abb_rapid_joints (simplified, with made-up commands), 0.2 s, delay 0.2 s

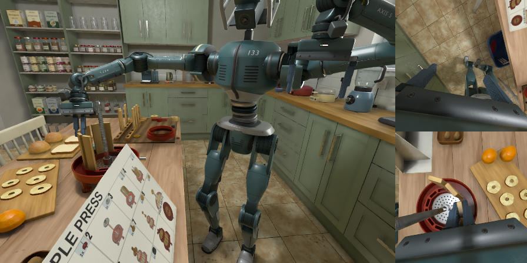R joints 93 53 -113 54 -52 59 120, 603 -423 212, 30 35 -89, 75 -66 0, 10. L joints 125 73 -96 122 114 -107 52, 329 307 420, 0 0 -100, 0 -100 0, 110. Torso joints 465. Base. Camera 920 335 490, -78 -52 -35, -56 83 2
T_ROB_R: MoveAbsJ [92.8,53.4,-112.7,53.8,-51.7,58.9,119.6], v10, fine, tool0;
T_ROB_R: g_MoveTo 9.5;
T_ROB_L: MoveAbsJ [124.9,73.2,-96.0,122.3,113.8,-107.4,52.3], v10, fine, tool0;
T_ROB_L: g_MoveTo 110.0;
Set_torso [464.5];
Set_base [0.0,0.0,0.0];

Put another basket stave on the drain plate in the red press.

T_ROB_R: MoveAbsJ [92.3,53.1,-112.5,53.2,-51.4,59.0,118.7], v20, fine, tool0;
T_ROB_R: g_MoveTo 21.5;
Set_base [-0.1,0.0,0.0];
